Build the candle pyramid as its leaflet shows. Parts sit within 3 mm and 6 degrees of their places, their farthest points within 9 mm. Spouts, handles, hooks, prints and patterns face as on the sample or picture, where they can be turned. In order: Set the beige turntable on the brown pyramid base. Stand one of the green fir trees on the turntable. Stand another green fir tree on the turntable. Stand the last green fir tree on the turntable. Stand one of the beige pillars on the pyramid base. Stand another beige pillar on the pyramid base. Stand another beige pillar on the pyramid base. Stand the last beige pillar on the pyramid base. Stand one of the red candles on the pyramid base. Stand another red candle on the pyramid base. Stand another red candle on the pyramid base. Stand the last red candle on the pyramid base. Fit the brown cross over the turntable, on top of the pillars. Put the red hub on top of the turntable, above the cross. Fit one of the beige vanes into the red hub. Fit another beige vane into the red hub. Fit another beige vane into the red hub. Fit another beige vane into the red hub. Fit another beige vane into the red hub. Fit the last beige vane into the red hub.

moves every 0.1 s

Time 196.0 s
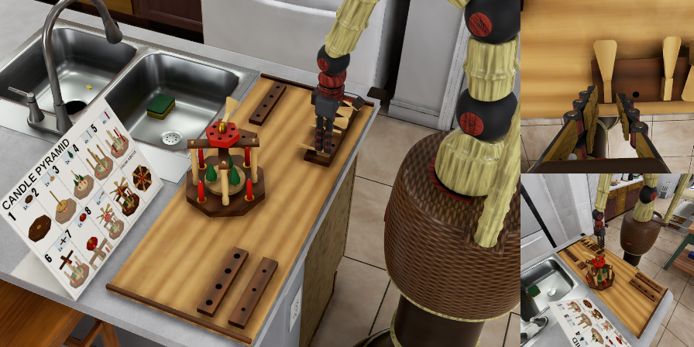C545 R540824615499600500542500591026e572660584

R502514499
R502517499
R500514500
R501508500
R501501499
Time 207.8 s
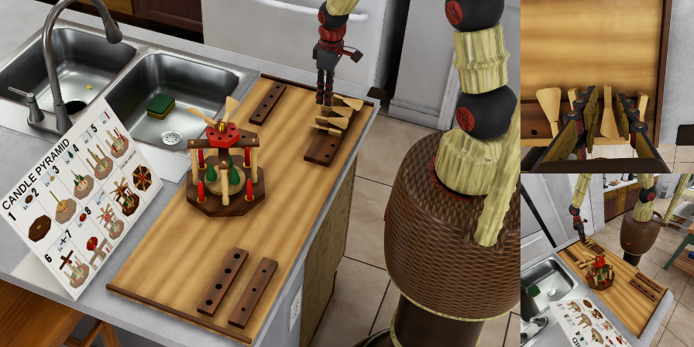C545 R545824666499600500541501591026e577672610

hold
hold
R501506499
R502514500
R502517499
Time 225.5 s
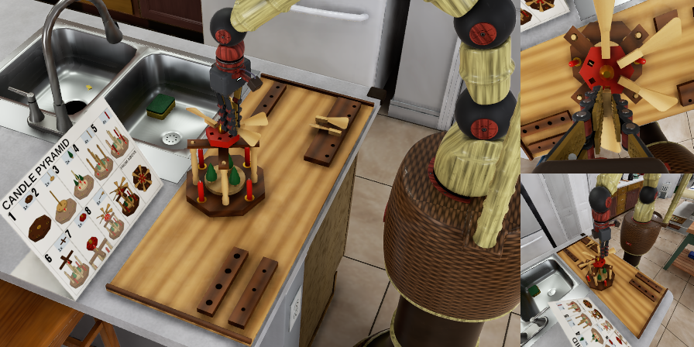C545 R477779582499600500567500574011e561648557

hold
hold
hold
R502503501500501500500
R502507501
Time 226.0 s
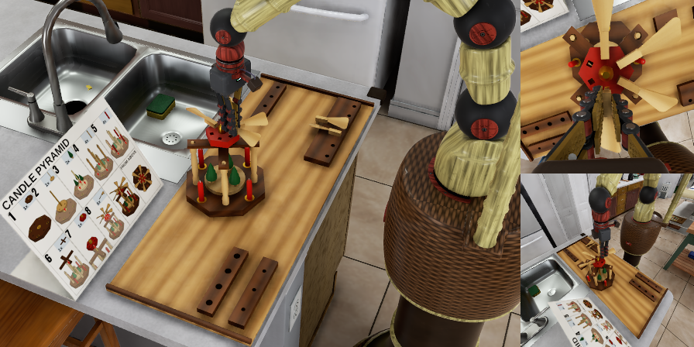C545 R477780582499600501568500574011e560648557

R502507501
R501505501501500500500
R502505500502500502500
R503506499504500504500
R504507499504500504500
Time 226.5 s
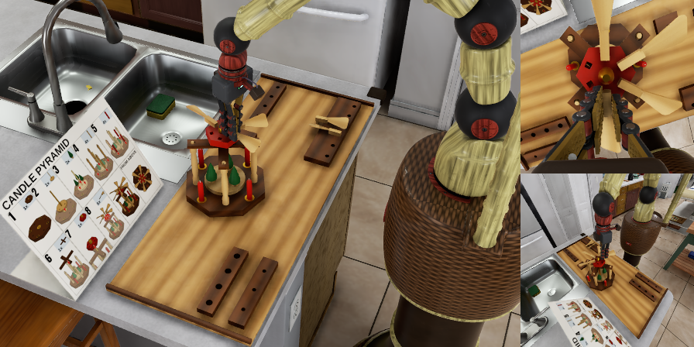C545 R478783582496600505568499574011e560649556

R503508500503500504500
R502509501
R502509501501500501500
R503509501
R503507501
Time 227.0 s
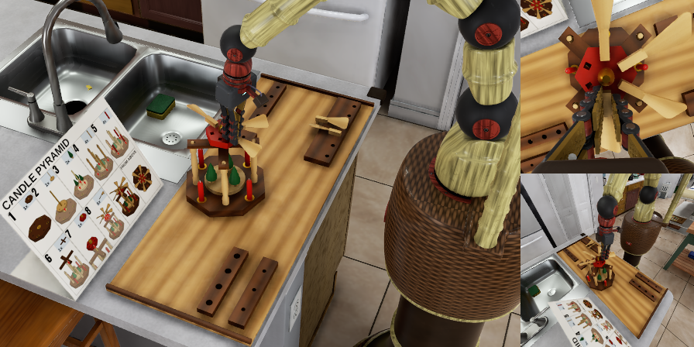C545 R478786582492599507568500574011e561649556

R502503501499500499500
R501500502498500498500
R501498502497500496500
R501497501497500495500
R501497501497501496500
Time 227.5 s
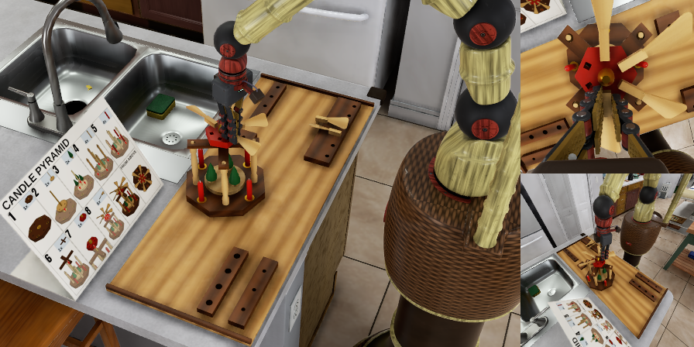C545 R477785582498600504568499574011e559650557

R501497501497501497500
hold
hold
hold
hold
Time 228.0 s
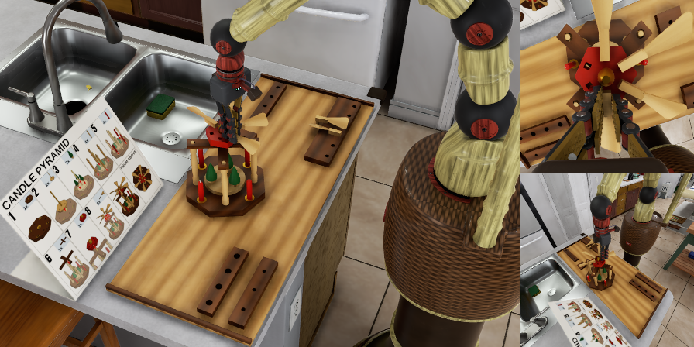C545 R477785582499600501568499573011e557651558

R501497501499500499500
R501497501498500498510
R501497501498500498506
hold
hold
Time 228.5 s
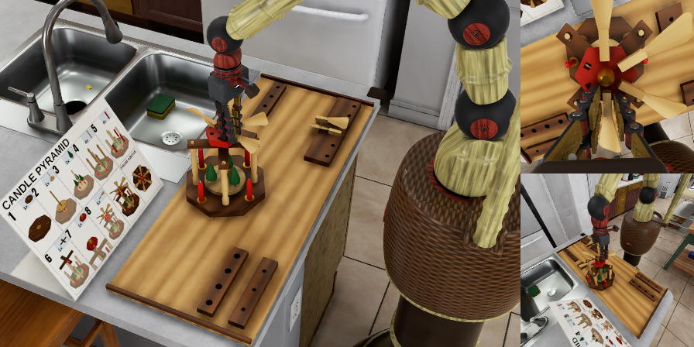C545 R477785582502600499568499573021e556651559

R502497500
R502490501
R502481501500500500508
R504471503500499500500
R508466506500498500500
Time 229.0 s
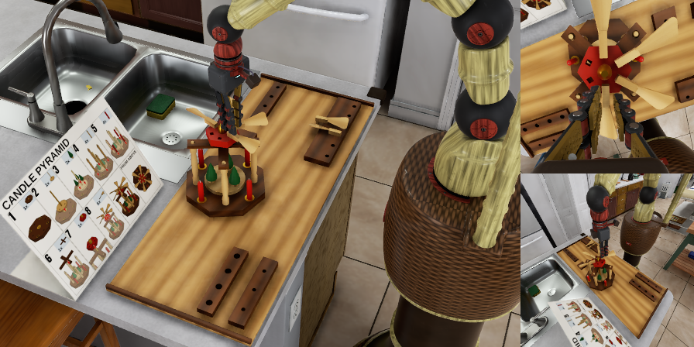C545 R478776583502600499567499574017e560649558

R519470515500497500500
R531480523500497500500
R538494530500497500500
R541505532500496500500
R542513532500496500500
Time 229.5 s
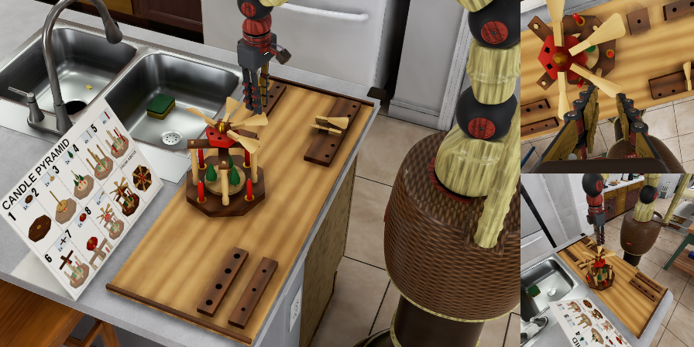C545 R494771594501600499563500578026e572642560

R542515532500496500500
R542515532500496500500
R542514532501496500500
R542514532501496500500
R543514531501496500500
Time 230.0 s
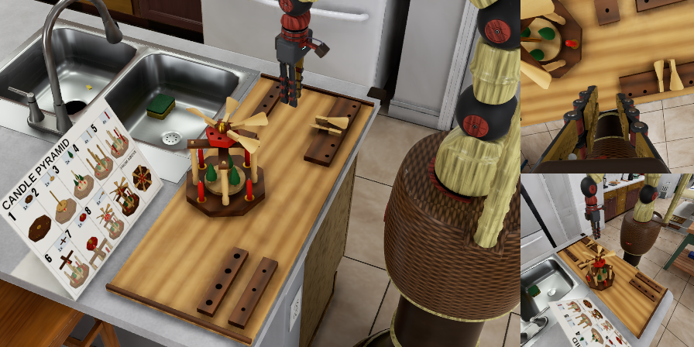C545 R518780613500600499556501583026e581642566

R542514531501496500500
R541514531501496500500
R541516531501497499500
R540517530501497499500
R537521527501496500500
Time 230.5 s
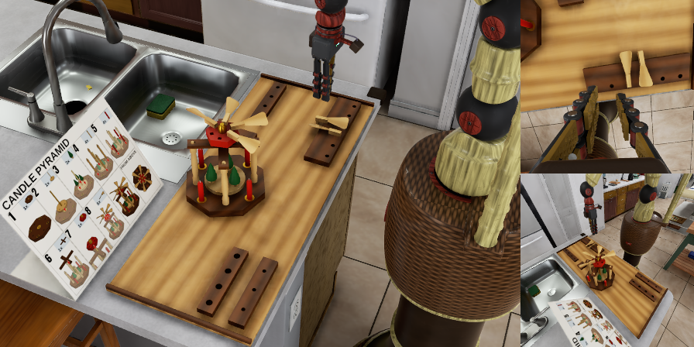C545 R540789630500600499551501586026e586643574

R532526524501496500500
R525532518501497500500
R518536513501497500500
R511538507501497500500
R506537503501497500500
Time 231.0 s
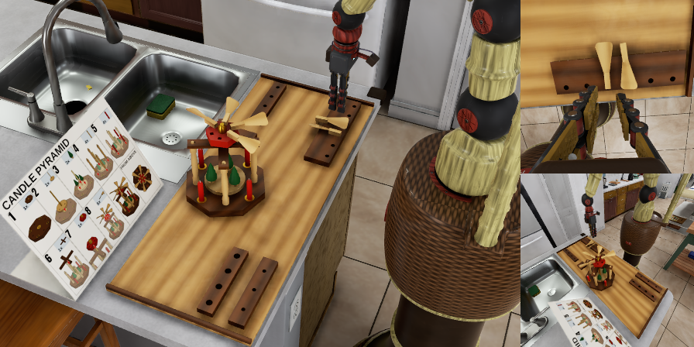C545 R551808638499600499545501589026e585652587

R503536500501497500500
R501534499501497500500
R501527498501498500500
R501519498501499500500
R501509498
